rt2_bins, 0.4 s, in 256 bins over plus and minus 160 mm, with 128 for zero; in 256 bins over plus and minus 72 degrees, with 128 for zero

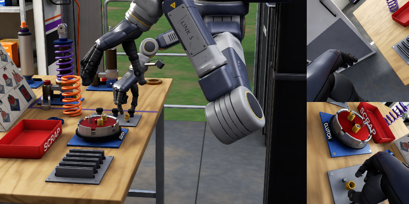R 414 -283 49, -1 0 -100, 70 71 0, 18, tips 15 24 125, 15 70 126, 6 44 74, -10 40 66, -22 39 60. L 305 369 328, 0 0 -100, -100 0 0, 96, tips 15 12 123, 21 -106 124, 4 -106 125, -13 -107 122, -28 -104 102. Base. Camera 61 1433 603, 14 -95 -29, -99 -15 -1

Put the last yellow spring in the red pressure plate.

0 128 128 114 128 128 128 207 128 128 128 128 128 128 128 128 128 128 128 128 128 128 128 128 128 128 128 128 128 0 128 128 128 128 128 128 128 128 128 128 128 128 128 128 128 128 128 128
